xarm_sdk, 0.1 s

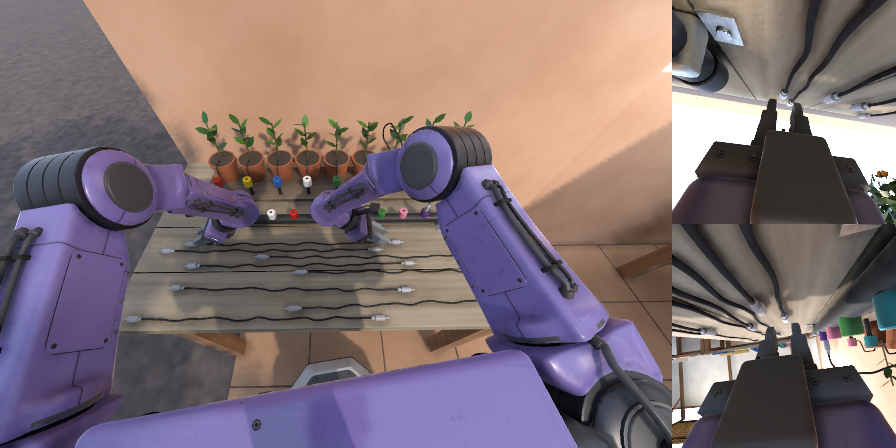R 480 -207 46, -11 -76 -64, 99 -15 0, 22. L 557 330 45, 11 76 -64, -99 14 0, 22. Base. Camera 121 -11 657, 57 -9 -82, -15 -99 0
right.set_servo_cartesian([480.4, -207.2, 45.9, -179.7, 50.0, 81.9])
right.set_gripper_position(200)
left.set_servo_cartesian([557.0, 329.8, 45.3, -180.0, 50.1, -98.0])
left.set_gripper_position(200)
base.move(0.0, 0.0, 0.0)

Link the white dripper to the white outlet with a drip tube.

right.set_servo_cartesian([477.9, -236.7, 36.8, -179.7, 49.9, 81.9])
left.set_servo_cartesian([563.0, 358.4, 36.6, -180.0, 50.1, -98.6])
